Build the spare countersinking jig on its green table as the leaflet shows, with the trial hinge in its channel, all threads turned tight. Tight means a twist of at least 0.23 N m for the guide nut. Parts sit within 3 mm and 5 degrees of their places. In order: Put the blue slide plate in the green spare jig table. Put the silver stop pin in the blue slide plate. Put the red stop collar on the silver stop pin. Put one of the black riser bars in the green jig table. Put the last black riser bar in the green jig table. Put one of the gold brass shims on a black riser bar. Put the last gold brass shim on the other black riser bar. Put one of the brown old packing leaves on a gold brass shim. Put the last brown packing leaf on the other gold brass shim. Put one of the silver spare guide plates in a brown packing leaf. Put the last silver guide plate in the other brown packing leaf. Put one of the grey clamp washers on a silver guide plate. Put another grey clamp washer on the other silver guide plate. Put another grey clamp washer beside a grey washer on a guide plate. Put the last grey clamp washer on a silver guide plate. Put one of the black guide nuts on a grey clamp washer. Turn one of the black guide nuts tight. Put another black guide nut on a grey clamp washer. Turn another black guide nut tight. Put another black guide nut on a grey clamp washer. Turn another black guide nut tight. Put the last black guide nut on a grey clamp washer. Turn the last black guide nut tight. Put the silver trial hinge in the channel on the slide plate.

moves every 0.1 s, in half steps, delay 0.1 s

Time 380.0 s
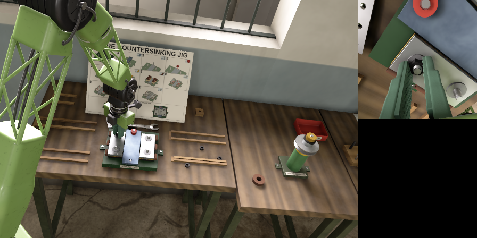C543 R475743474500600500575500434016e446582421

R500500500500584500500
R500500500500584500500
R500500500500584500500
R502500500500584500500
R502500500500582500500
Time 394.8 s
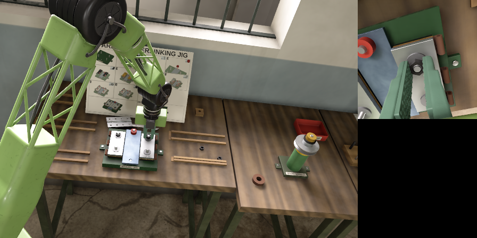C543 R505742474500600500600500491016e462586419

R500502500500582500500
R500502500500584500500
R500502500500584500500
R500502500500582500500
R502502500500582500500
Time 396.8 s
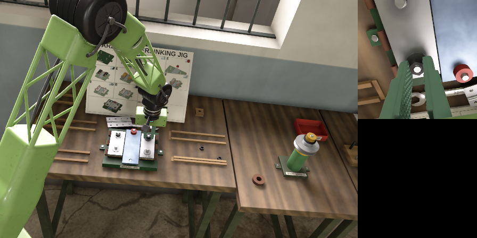C543 R505742474500600500400500503016e462586419

R500500500500558500500
R500500498500526500500
hold
hold
R500500498500498500510
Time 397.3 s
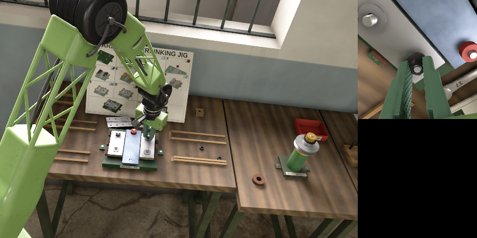C543 R505742474500600500410500544016e462586419

R500500498500498500509
hold
hold
R500500502500490500500
R500498502500458500500
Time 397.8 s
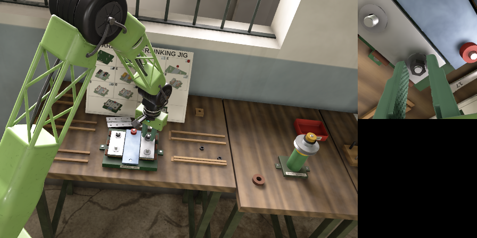C543 R505742474500600500410500544025e462586419

R500498500500430500500
R500498500500418498500
R500500500500416498500
R500500500500416500500
R500500500500416500500
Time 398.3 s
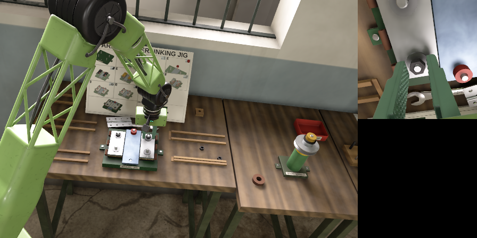C543 R505742474501600500401501486025e462586419

R500500500500416500500
R500500500500416500500
R500500500500416500500
R500500500500416500500
R500500500498416500500
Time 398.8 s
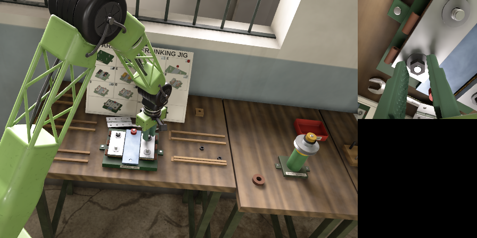C543 R505742474500600500439501420025e462586419

R500500500498418500500
R500500500500418500500
R500500500500416500500
R500500500500416500500
R500500500500416500500
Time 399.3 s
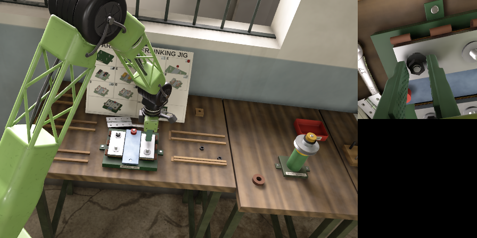C543 R505742474500600500512500401025e462586419

R500500500500416500500
R500500500500416500500
R500500500500416500500
R500500500500416500500
R500500502500416500500
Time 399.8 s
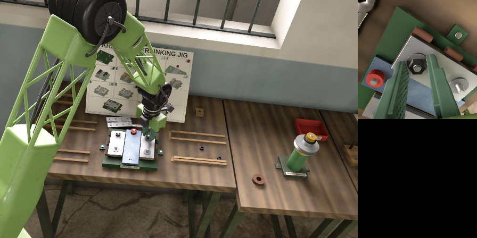C543 R505742474500600500579500438025e462586419

R500500500500416500500
R500500498500416500500
R500500500500416500500
R500500500500418500500
R500500500500418500500
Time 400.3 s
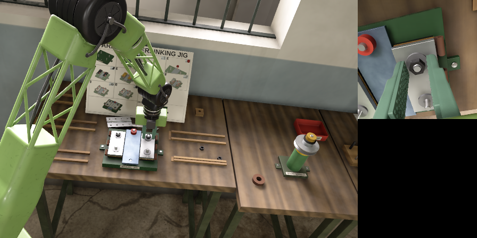C543 R505742474500600500598500519025e462586419

R500500500500416500500
R500500500500416500500
R500500500500416500500
R500500500500416498500
R500500500500416498500
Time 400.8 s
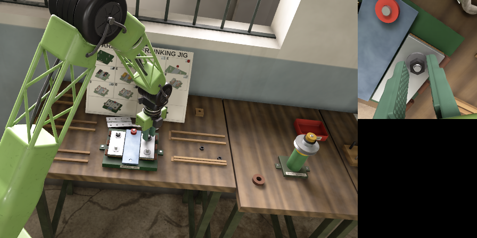C543 R505742474500600500563500578025e462586419

R500500500500416500500
R500500500500416500500
R500500500500438500500
R500500500500472500500
hold
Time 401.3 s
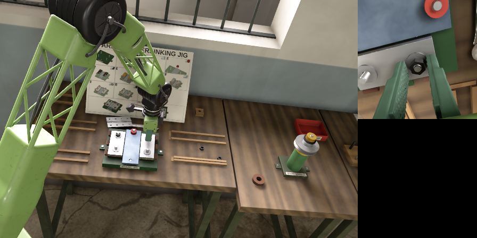C543 R505742474500600500496500600025e462586419

R500500500500500500500
R500500500500500500475
hold
hold
hold
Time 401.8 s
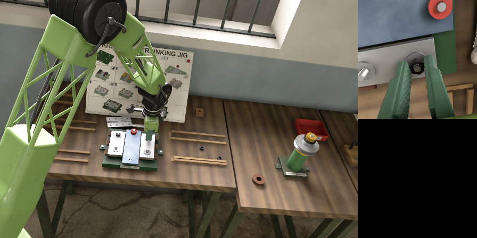C543 R505742474500600500493500600017e462586419

hold
hold
hold
R500500500500522500500
R500500500500556500500
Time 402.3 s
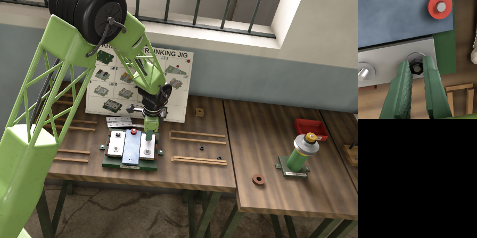C543 R505742474500600500493500600016e462586419

R500500500500576500500
R500500500500582500500
R500500500500584500500
R500500500500584500500
R500500500500584500500
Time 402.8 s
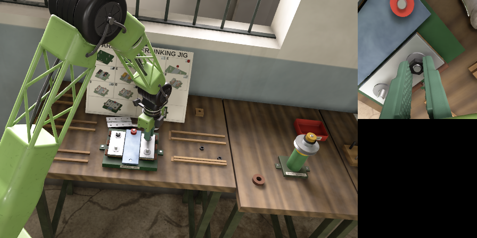C543 R505742474500600500555500584016e462586419

R500500500500584500500
R500500500500584500500
R500500500500584500500
R500500500500584500500
R500500502500584500500
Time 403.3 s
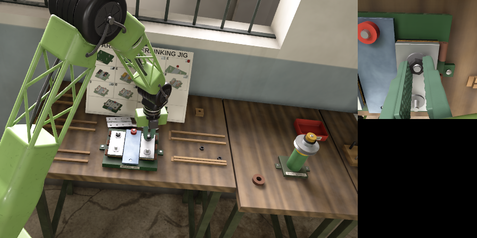C543 R505742474500600500598500521016e462586419

R500500502500584500500
R500500502500584500500
R500500500500584500500
R500500500502584500500
R500500500502584500500
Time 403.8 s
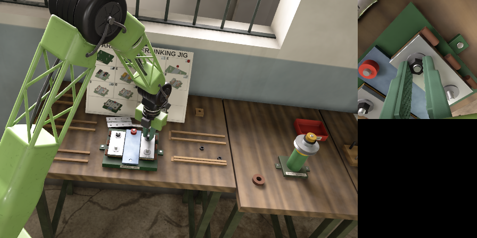C543 R504742474500600500584500446016e462586420

R500500500500584500500
R500500500500584500500
R502500500500584500500
R502500500500584500500
R502500500500584500500
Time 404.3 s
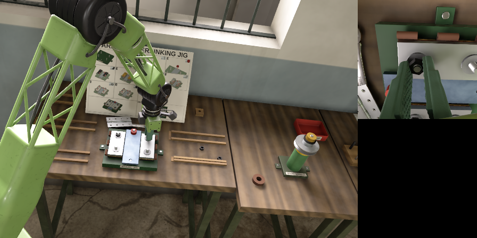C543 R504742474500600500522500402016e462586420

R500500500500584500500
R502500500500584500500
R502500500500584500500
R502500500500584500500
R502500500500584500500
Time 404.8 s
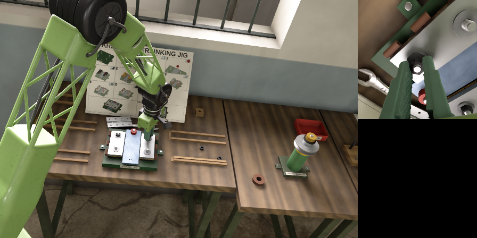C543 R504742474500600500447500415016e462586420

R502500500500584498500
R502500500500582498500
R500500500500582500500
R500500500500584500500
R502500500500584500500
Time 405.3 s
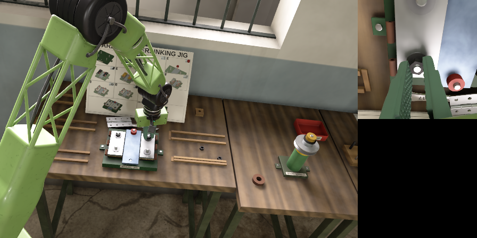C543 R505742474500600500403500477016e462586420

R502500498500584500500
R500500500500578498500
R500500500500550498500
R500500500500518500500
hold
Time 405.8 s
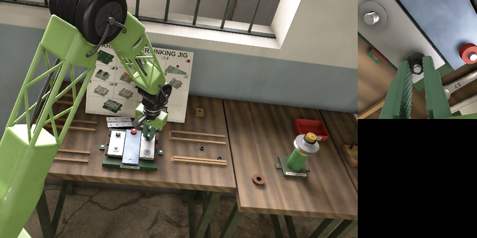C543 R505742474500600500410500543016e462586420

hold
R500500500500500500510
R500500500500500500509
hold
hold
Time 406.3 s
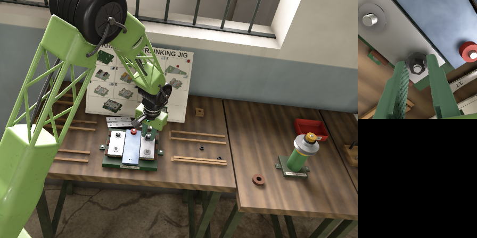C543 R505742474500600500410500544025e462586420

R500500500500494500500
R500500500500466500500
R500500500500434500500
R500500500500418500500
R500500500500416500500
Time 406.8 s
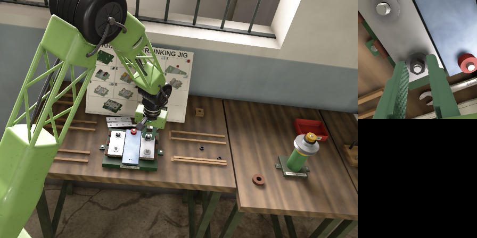C543 R505742474500600500401500513025e462586420

R500500500500416500500
R500500500500416500500
R500500500500416500500
R500500500500418500500
R500500500500418500500
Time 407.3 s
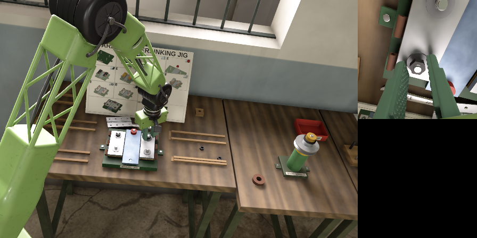C543 R505742474500600500421500439025e462586420

R500500500500416500500
R500500500500416500500
R500500500500416500500
R500500500500416500500
R500500500500416500500
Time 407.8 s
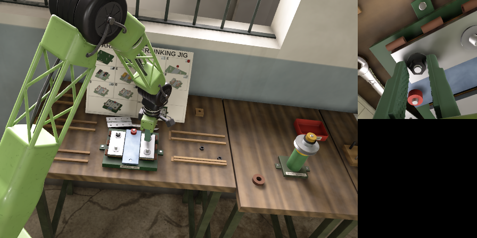C543 R505742474500600500486500401025e462586420

R500500500500416500500
R500500500500416500500
R500500500500416500500
R500500500500416500500
R500500500500416500500
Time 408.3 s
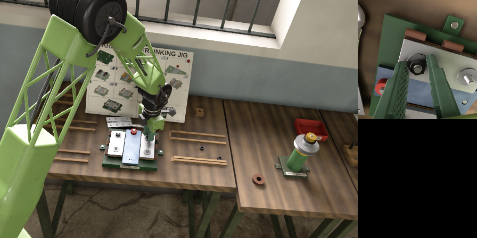C543 R505742474500600500560500420025e462586420

R500500500500416500500
R500500500500416500500
R500500500500418500500
R500500500500418500500
R500500500500416500500
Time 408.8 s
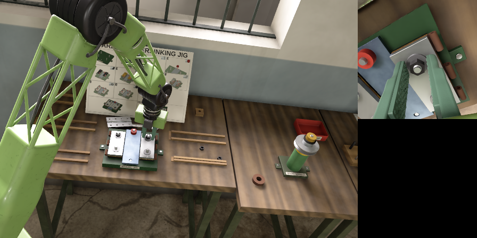C543 R505742474500600500599500484025e462586419

R500500500500416500500
R500500500500416498500
R500500500500416498500
R500500500500416500500
R500500500500416500500
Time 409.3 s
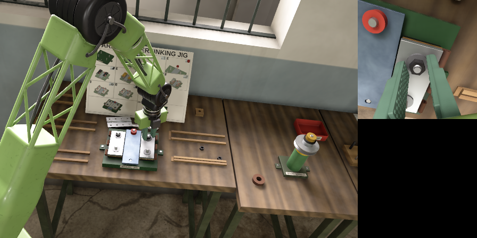C543 R505742474500600500581500558025e462586420

R500500500500416500500
R500500500500416500500
R500500500500416500500
R500500500500416500500
R500500500500432500500
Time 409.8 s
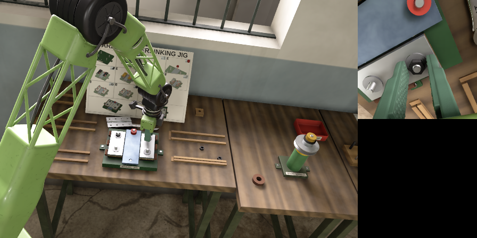C543 R505742474500600500516500599025e462586420

R500500500500466500500
R500500500500490500500
hold
hold
R500500500500502500475
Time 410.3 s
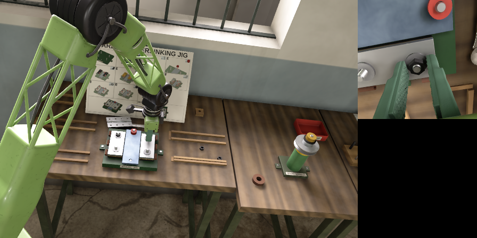C543 R505742474500600500493500600025e462586420

hold
hold
hold
hold
hold
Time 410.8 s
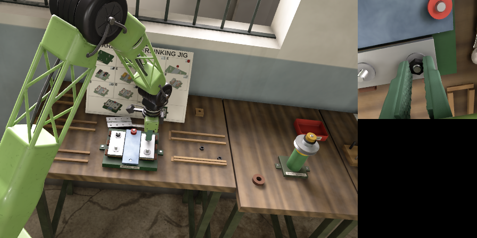C543 R505743474500600500493500600016e462586420

R500500500500516500500
R500500500500548500500
R500500500500572500500
R500500500500582500500
R500500500500584500500
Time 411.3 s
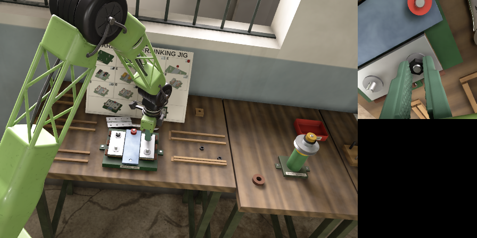C543 R505743474500600500539500592016e462586420

R500500500500584500500
R500500500500584500500
R500500500500584500500
R500500500500584500500
R500500500500584500500
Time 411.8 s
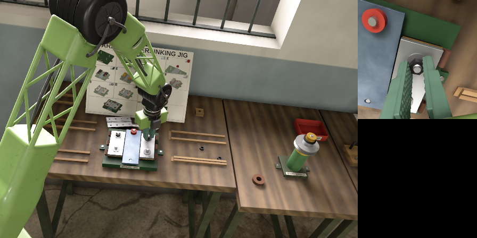C543 R505743474500600500589500545016e462586420

R500500500500584500500
R500500502500584500500
R500500502500584500500
R500500502500584500500
R500500500500584500500
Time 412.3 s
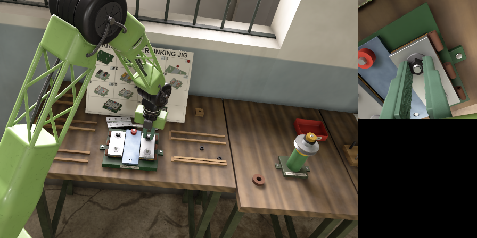C543 R505743474500600500595500470016e462586420

R500500500500584500500
R500500500500584500500
R500500502500584500500
R500500500500584500500
R502500500500584500500
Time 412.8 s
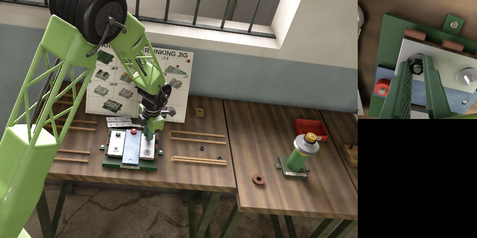C543 R504743474500600500546500411016e462586420

R502500500500584500500
R500500500500584500500
R500500500500584500500
R502500500500584500500
R502500500500584500500
